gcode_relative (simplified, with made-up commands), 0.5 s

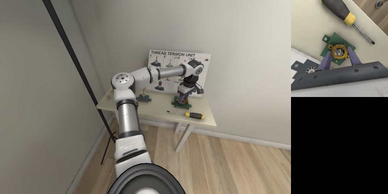R 725 -235 47, 0 0 -100, -61 79 0, 50. Base. Head 1 42. Camera 254 2 495, 74 2 -67, 2 -100 0

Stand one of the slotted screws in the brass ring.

G91 G1 X0.0 Y0.0 Z0.0 A-0.1 B0.1 C0.0 S58.1
